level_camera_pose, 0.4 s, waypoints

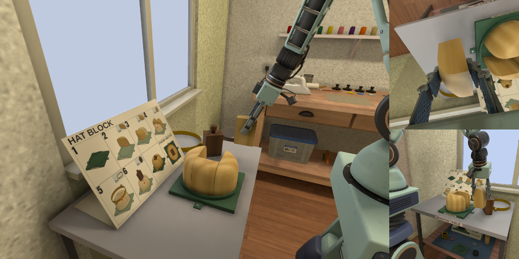R 208 327 722, -35 93 12, -34 0 -94, 56. Base. Camera 496, 1 43 90, 100 -2 0
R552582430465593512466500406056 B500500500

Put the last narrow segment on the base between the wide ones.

R525563410465593513463499407047
